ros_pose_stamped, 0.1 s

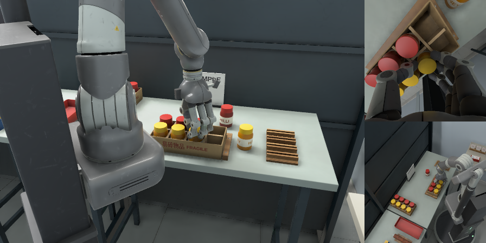R 380 106 89, 0 -8 -100, -6 -100 8, 43, tips 0 -29 176, 30 20 176, 0 37 179, -30 21 176. Camera -133 -603 591, 48 74 -48, 83 -55 -1
pose: {position: {x: 0.3799, y: 0.1055, z: 0.0892}, orientation: {x: 0.999, y: -0.031, z: 0.002, w: 0.039}}
gripper: {position: 0.0426}
thumb: {thumb_x: 0.0000, thumb_y: -0.0293, thumb_z: 0.1756}
index: {index_x: 0.0303, index_y: 0.0202, index_z: 0.1761}
middle: {middle_x: 0.0000, middle_y: 0.0365, middle_z: 0.1793}
ring: {ring_x: -0.0303, ring_y: 0.0205, ring_z: 0.1761}

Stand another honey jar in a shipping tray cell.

pose: {position: {x: 0.3798, y: 0.1047, z: 0.0971}, orientation: {x: 0.999, y: -0.031, z: 0.001, w: 0.039}}
gripper: {position: 0.0490}
thumb: {thumb_x: 0.0000, thumb_y: -0.0333, thumb_z: 0.1757}
index: {index_x: 0.0303, index_y: 0.0252, index_z: 0.1761}
middle: {middle_x: 0.0000, middle_y: 0.0406, middle_z: 0.1793}
ring: {ring_x: -0.0303, ring_y: 0.0255, ring_z: 0.1761}
